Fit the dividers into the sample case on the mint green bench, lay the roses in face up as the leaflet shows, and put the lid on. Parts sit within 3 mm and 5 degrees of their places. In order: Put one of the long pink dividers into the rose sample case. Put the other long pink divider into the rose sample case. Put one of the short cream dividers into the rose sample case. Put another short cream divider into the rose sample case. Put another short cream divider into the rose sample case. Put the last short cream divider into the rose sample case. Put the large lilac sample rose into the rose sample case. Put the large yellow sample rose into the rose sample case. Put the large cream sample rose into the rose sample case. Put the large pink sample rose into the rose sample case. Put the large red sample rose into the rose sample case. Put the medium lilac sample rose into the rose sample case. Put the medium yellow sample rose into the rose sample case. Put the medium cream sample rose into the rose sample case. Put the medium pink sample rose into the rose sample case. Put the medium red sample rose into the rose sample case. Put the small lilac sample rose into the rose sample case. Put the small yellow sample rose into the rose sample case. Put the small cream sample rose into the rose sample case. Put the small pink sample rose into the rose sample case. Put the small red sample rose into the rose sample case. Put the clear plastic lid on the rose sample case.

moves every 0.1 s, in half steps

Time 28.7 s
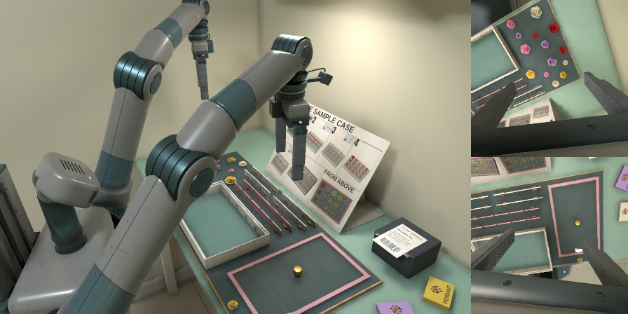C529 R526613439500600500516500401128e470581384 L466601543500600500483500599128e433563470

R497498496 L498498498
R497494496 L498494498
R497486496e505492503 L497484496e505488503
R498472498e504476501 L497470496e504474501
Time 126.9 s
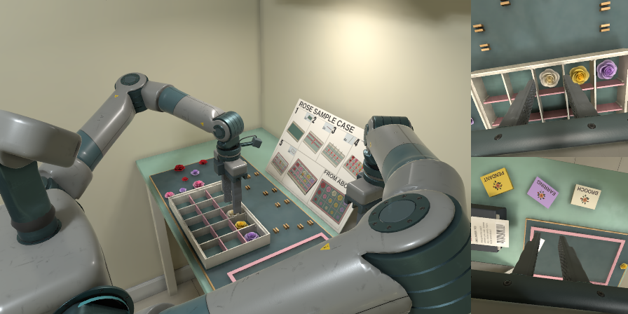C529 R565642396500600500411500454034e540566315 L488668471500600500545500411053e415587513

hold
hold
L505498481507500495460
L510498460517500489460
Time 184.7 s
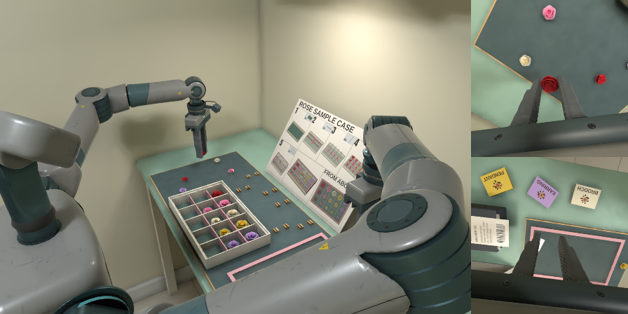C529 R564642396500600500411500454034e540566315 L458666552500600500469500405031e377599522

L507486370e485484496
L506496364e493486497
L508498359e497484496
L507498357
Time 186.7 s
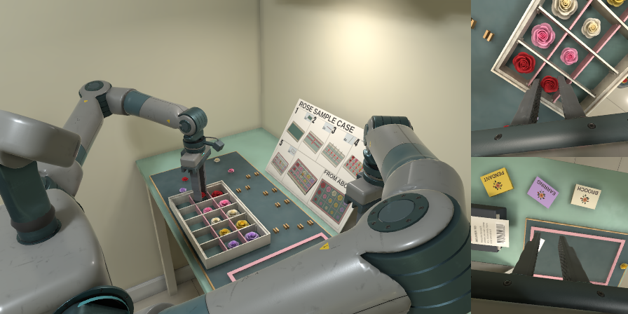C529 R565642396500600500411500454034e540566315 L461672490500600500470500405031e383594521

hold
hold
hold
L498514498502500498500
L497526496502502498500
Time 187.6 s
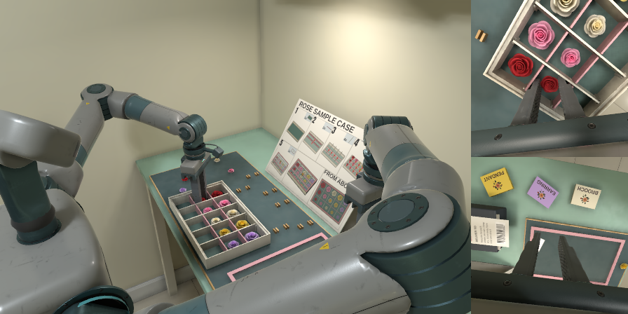C529 R565642396500600500411500454034e540566315 L461677490501600500469501405031e383597522

L500500498500500500504
L500496498
L500486498
L498470498
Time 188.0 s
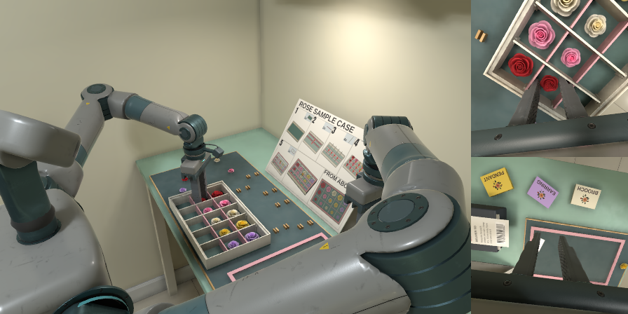C529 R565642396500600500411500454034e540566315 L461677490500600500469500405035e383597522

L498454498e497478494
L496446503e495472493
L481448519
L459456540
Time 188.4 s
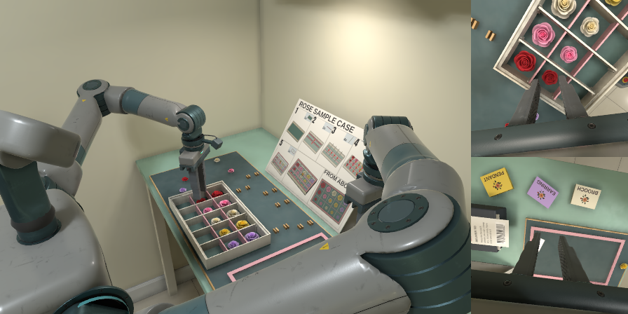C529 R565642396500600500411500454034e540566315 L461669491501600500469501405035e381593521

L438470562
L428486575
L426504578
L432518571500500502500e427534497
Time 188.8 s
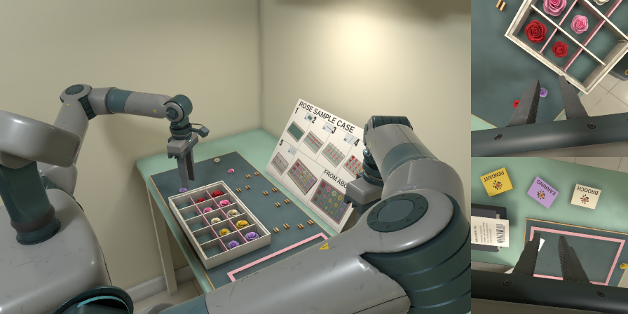C529 R564642396500600500411500454034e540566315 L449666503501600500469500405035e366598521

L451530550e451526497
L472534526
L487526510
hold
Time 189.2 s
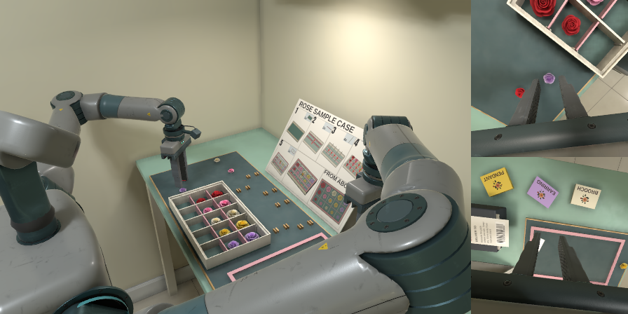C529 R564642396500600500411500454034e540566315 L443671510500600500469500405035e358602521

hold
hold
hold
L502512498
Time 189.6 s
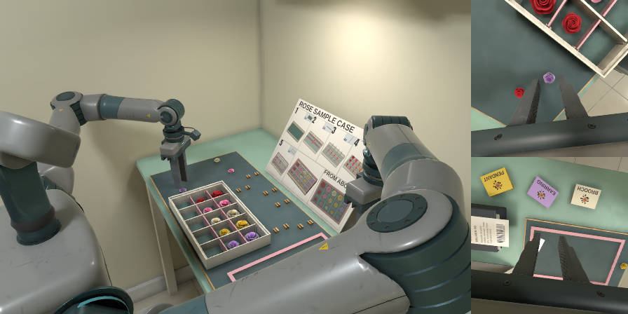C529 R565642396500600500411500454034e540566315 L443672510500600500469500405035e358602521

L502524498
L502534498
L500532498
L500524498
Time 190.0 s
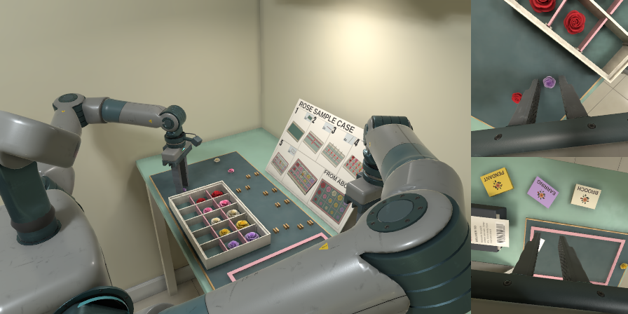C529 R565642396500600500411500454034e540566315 L443678510500600500469500405035e359604521

L500514498
hold
hold
hold
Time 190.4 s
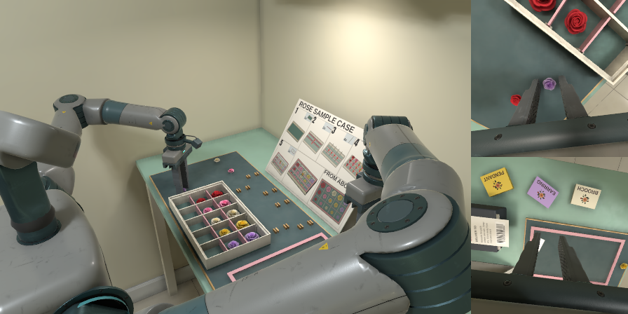C529 R565642396500600500411500454034e540566315 L443679510500600500469500405035e359605521

L500498498500500500483
hold
hold
L498498498500500500492
hold
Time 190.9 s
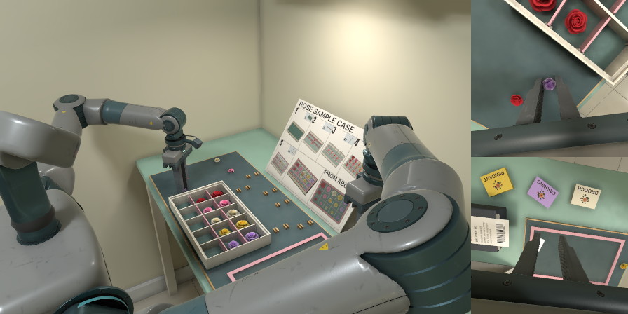C529 R565642396500600500411500454034e540566315 L443679510500600500469500405023e359605521

hold
L500488498
L500472498
L500452498
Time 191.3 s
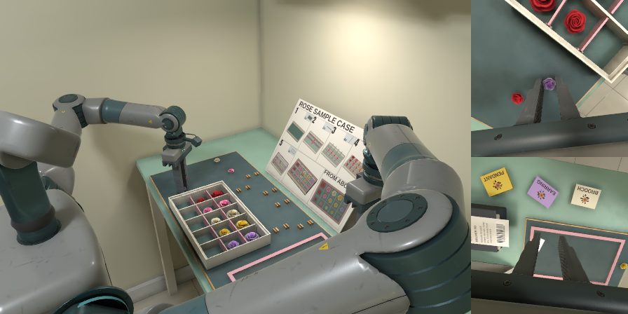C529 R565642396500600500411500454034e540566315 L443677510500600500469500405023e359604521

L500436498
L507434479e516470498
L522442444e536458499
L537458408e561450499
